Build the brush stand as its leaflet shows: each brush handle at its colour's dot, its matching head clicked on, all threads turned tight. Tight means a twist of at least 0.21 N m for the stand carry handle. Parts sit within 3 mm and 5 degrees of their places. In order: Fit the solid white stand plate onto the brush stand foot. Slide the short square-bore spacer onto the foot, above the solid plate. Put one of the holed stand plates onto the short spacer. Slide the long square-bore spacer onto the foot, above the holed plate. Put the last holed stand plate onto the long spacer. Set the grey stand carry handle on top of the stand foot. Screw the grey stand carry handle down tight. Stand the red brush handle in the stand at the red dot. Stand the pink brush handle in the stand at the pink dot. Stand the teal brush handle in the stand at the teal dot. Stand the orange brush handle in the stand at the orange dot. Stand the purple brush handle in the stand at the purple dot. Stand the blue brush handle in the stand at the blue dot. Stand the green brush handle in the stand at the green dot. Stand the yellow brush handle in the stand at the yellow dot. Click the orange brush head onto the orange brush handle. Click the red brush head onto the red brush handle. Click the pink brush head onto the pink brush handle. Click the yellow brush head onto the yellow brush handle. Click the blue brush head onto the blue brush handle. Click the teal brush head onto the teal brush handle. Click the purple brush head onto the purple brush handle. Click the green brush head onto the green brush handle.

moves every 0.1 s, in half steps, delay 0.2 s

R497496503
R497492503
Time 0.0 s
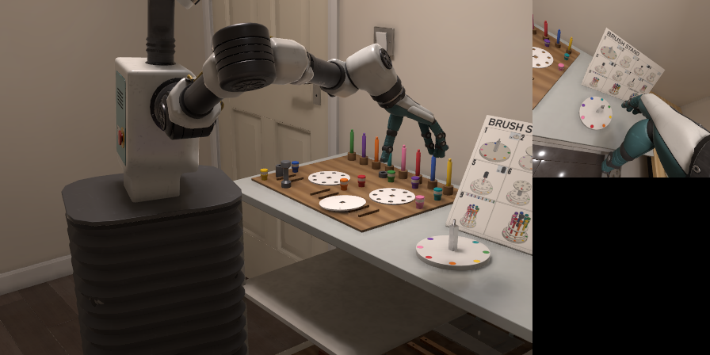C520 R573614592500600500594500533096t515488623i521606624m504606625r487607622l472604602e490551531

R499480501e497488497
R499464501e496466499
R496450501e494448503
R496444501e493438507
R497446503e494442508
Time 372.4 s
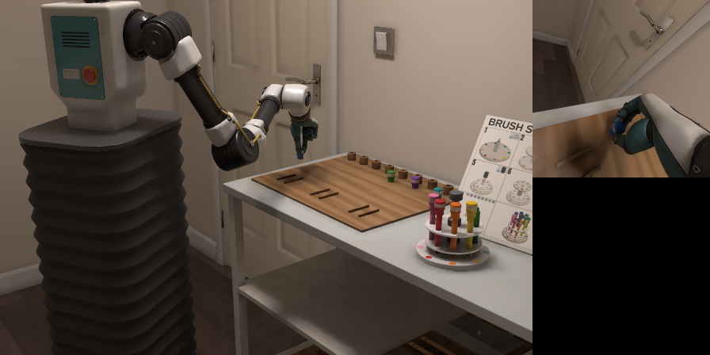C520 R525659759502600503525496597013t514533624i525561626m505561625r490541557l479541552e479630668

B498474474
B497469468
B496463464
B496459460
B496456456
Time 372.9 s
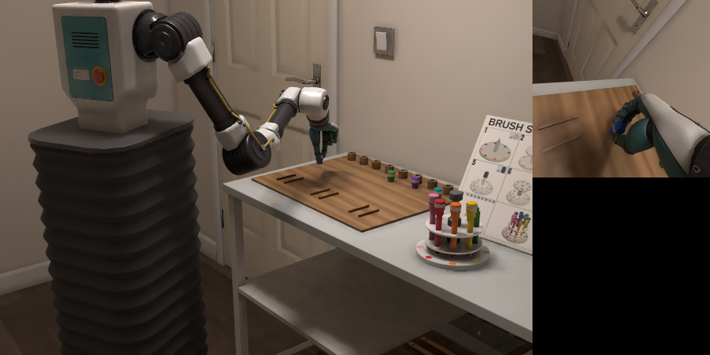C520 R544660740502600503534496594013t514533624i525561626m505561625r490542556l478542551e490630652

B495454453
B494452452
B494452452
B495452453
B495454454
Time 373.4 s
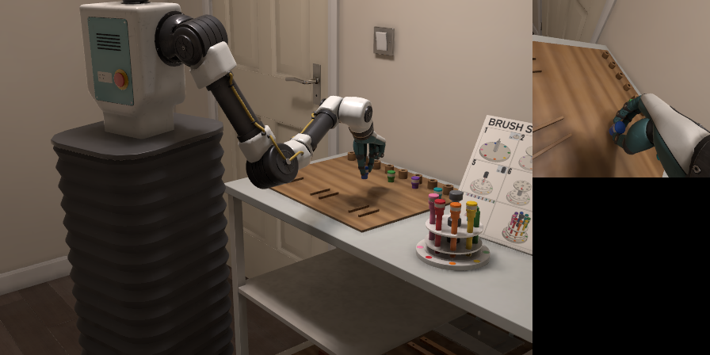C520 R573660700502600503550496587013t514533624i525561626m505561625r490542556l478542551e504630621

Rt506528489r500501500 B495456456
B496460460
B497464464
Ri496483493 B497469469
B497474474
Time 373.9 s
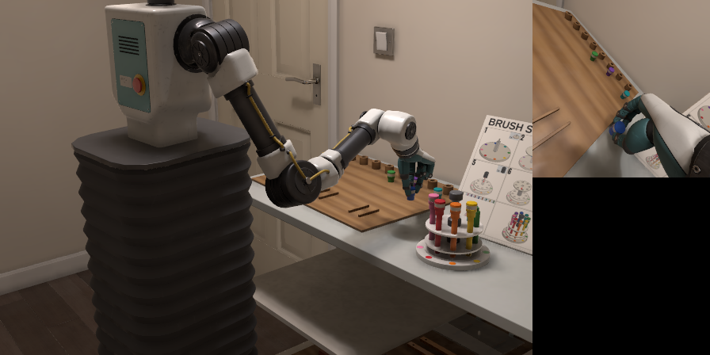C520 R594660656503600503563496577013t515532624i525561626m505561625r490543556l478542551e513630592

B498480480
B499487487
B500493493
hold
hold
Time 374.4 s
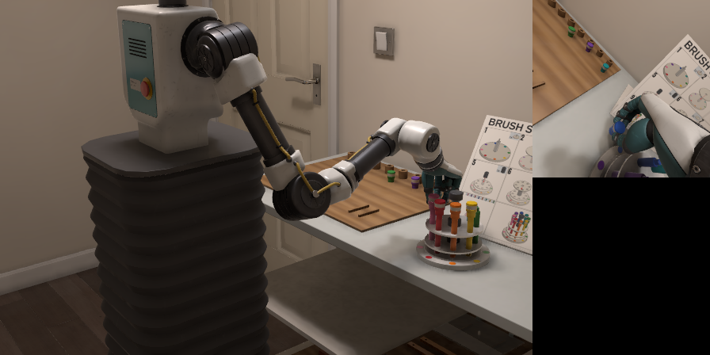C520 R601660634503600503569496572013t515532624i525561626m505561625r490543556l478542551e515631580

hold
hold
hold
hold
hold
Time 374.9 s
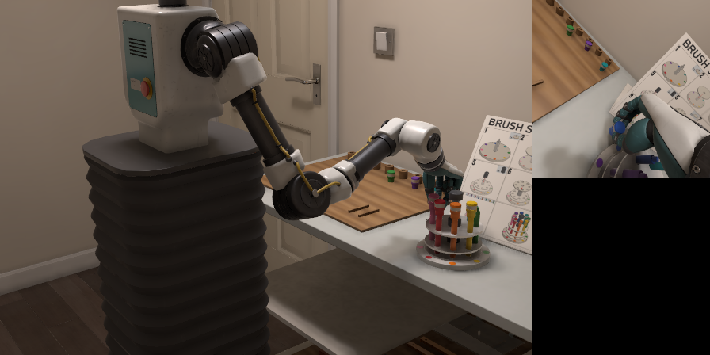C520 R601660635503600502570496572013t515532624i525561626m505561625r490543556l478542551e515630579

hold
R499492501
R499472499
R500450494500502500500
R506430477500508500500
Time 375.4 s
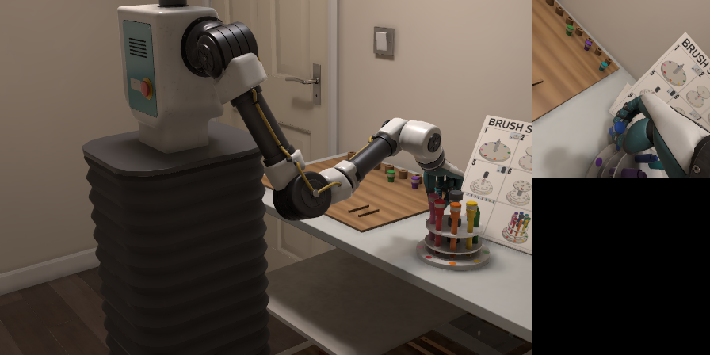C520 R601658634503600502570496572013t515532624i525561626m505561625r490543556l478542551e516630579

R514424458503516500500
R518430445504520501500
R518444442504522501500
R516462453501516501500
R509478469501510501500
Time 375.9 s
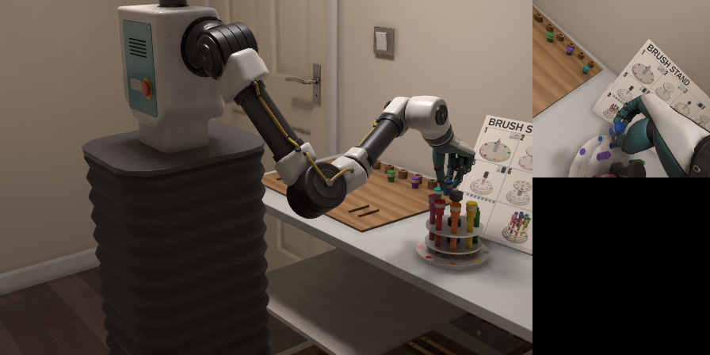C520 R605640623503600504579495561013t515532624i525561626m505561625r490543556l478542551e523620563

R504488487500506500500
Ri496482493m500489495
R497498503
hold
hold
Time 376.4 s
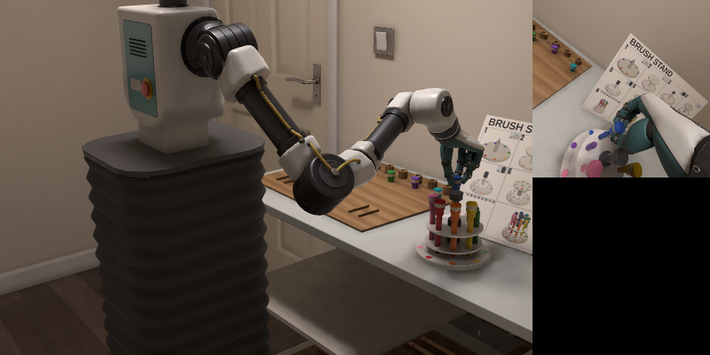C520 R606638619503600504582495557013t515532624i525561626m506561625r490543556l478542551e524616558

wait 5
R499500501
R501506501
R501508501
R499508501
R499508501
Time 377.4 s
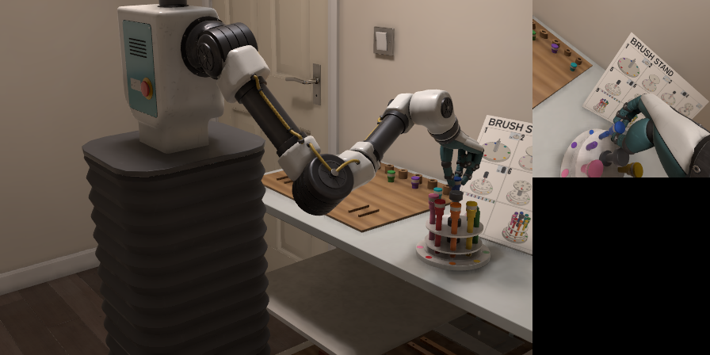C520 R607639618503600504582495557013t515532624i525561626m506561625r490543556l478542551e524617558

R499508501
R499508501
R499508501
R499508501i495481492
R499508501
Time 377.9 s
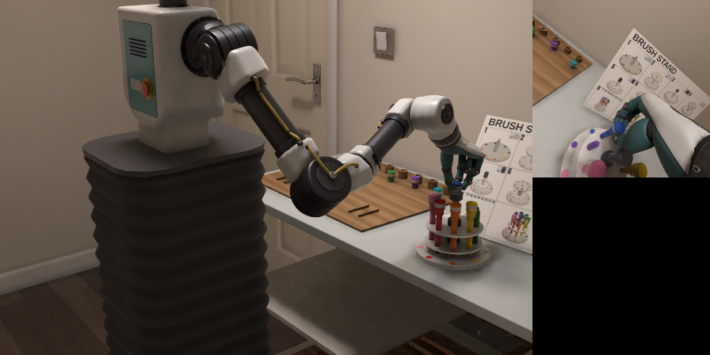C520 R607642618503600504582495557013t515532624i525561626m506561625r490543556l478542551e523618559

R499508501
R499508501
R499508501
R499496501
hold
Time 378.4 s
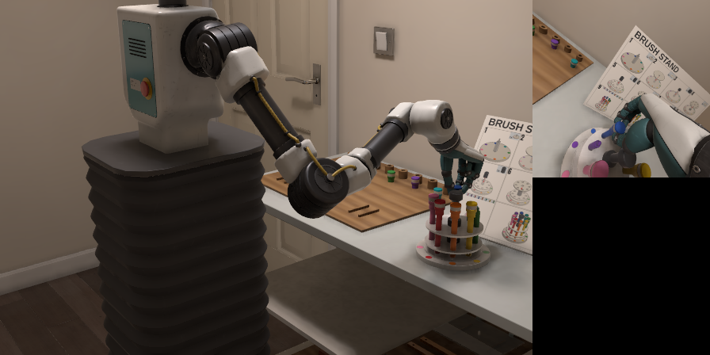C520 R607644619503600505582495557014t515532624i523561626m506561625r490543556l478542551e522619560

Ri497482493
R499500501
hold
hold
Rt505532485i497479491m500487494
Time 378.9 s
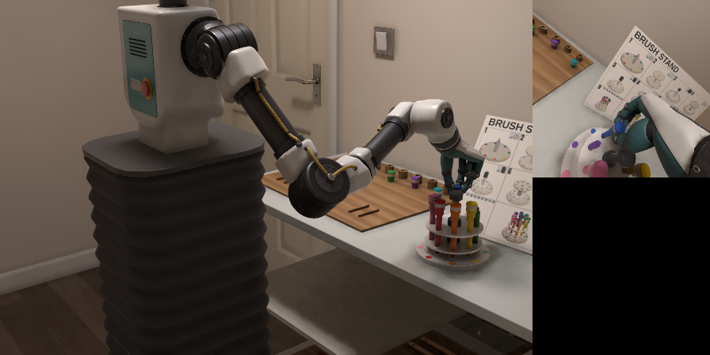C520 R607643619503600504582495557014t515532624i523561626m506561625r490543556l478542551e522619559

Rt505536483i497478490m500486493
Rt505536482i497477490m500485493
hold
R497506500i499477490
R497514500t502537482i502478491m500487494
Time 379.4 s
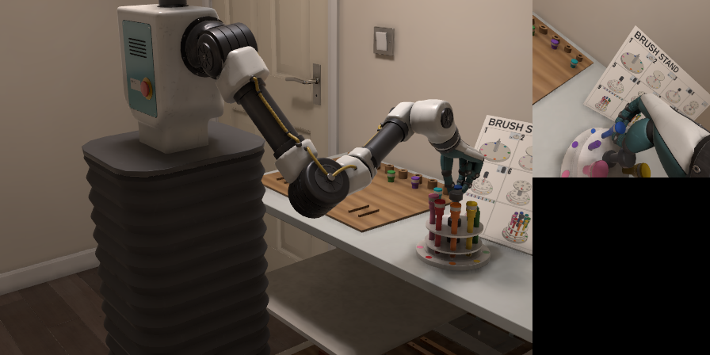C520 R607644619503600504582495557014t517532624i518562626m506560624r490543556l478542551e522619559

R496520499500500503500
R496526499t497535483i502477491
R499530499499502504500
R497534497497502506500t500536482i501478491m499485492
hold
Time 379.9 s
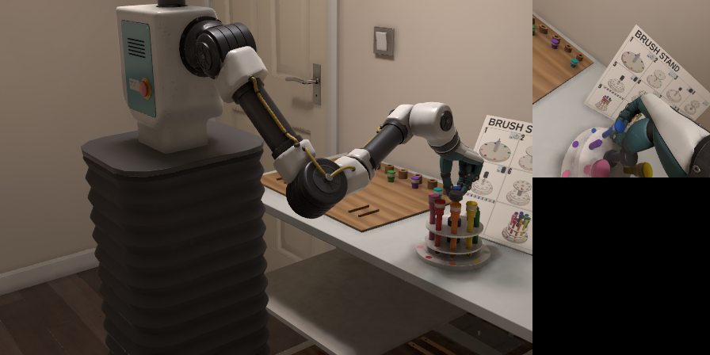C520 R607646618503600505582495556013t519533624i520563626m506560625r490543556l478542551e521620560

R496528499
hold
R497524500499500504500
R499512501499500501500
R500500503500500500500
R499498504
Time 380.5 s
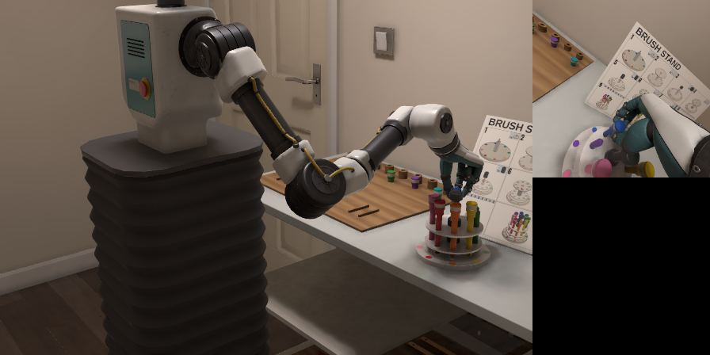C520 R607646618503600505583495556012t520534623i526561625m505560624r490543556l478542551e521620560

hold
hold
Rt503534483i494480492
R499496501
hold
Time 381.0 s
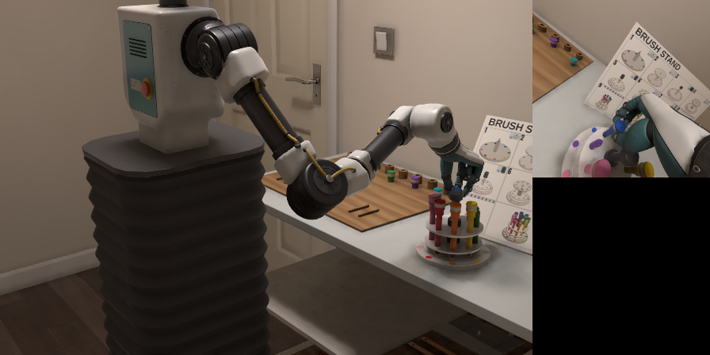C520 R607646618503600505583495556012t517535623i527561625m505561625r490543556l478542551e521620560

hold
hold
R497498503t504531486i494481493m500485493
R499500504t502515495i497492497m500493497
Rt500499500i500501500m500501500
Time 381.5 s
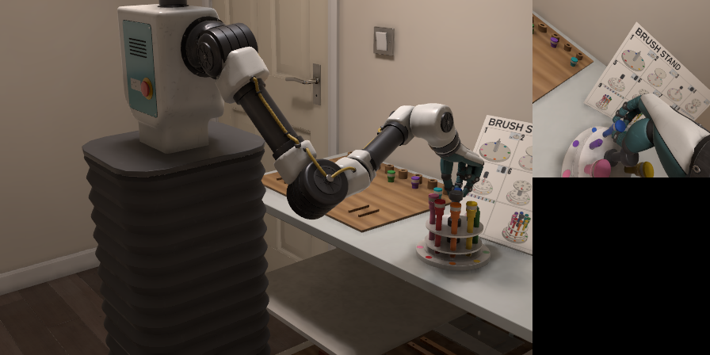C520 R607646618503600505583495556012t517535623i527562626m505561625r490543556l478542551e521619559

Rt500498500i501502500m500503500
Rt500496500i501504500m500505500
Rt499494500i499506499m500507500r500498502l500499501
Rt498493500i497505499m501506500r500497504l501498505
Rt498496501i497502500m501502501r500498506l500498504
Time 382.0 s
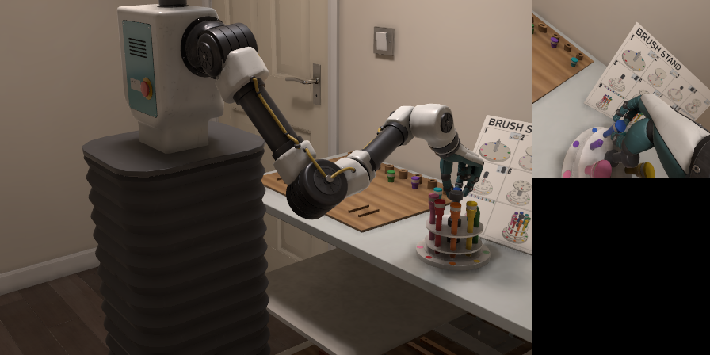C520 R607646619503600505583495556021t517530624i527566626m505566625r490542556l478542551e521620560

Rl501498504
R497480500t499497500i499502500m501502500r500500502l500499505
R499454501r500500502
R496440518r500500502
R489444545t500499500r500500502
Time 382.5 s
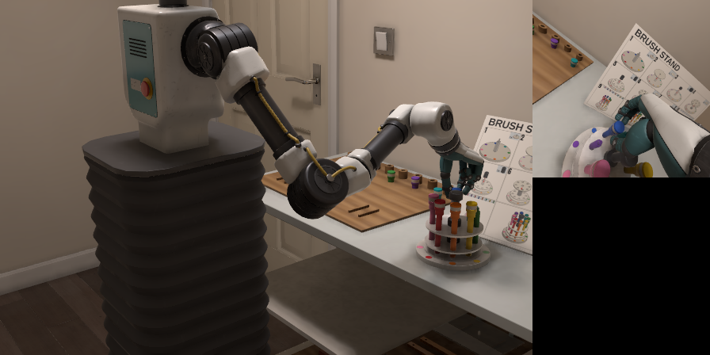C520 R607642619503600505583495556031t515524624i524570625m506570625r490540562l478539558e523618559

R484470572499502499500r500500502
R483508590497504500500r500500502
R481534600
R484540603499504499500
R490540600499504499500
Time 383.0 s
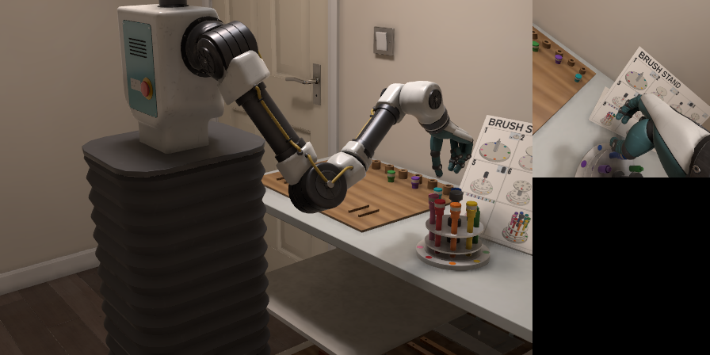C520 R604639638502600504584496555033t515523624i524571625m507571625r490540566l478539559e521628588

R497542602
R507540600499502499500
R514540599499504499500
R524540598499504499500
R531540596499504499500
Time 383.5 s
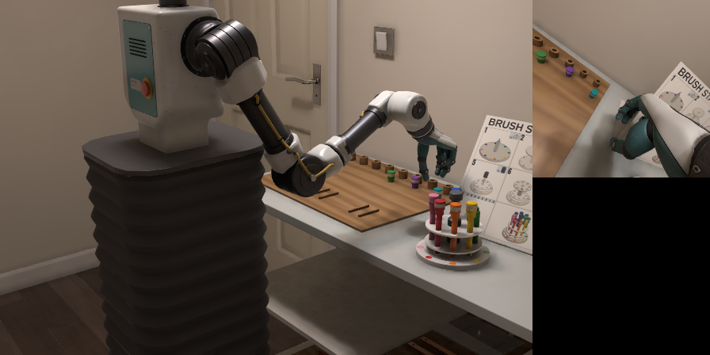C520 R605651665503600503585496552033t515523624i524571625m507571625r490540566l478539559e515628619

R534538591
R532534581501504499500
R530530567501504499500
R520528545
R511522525
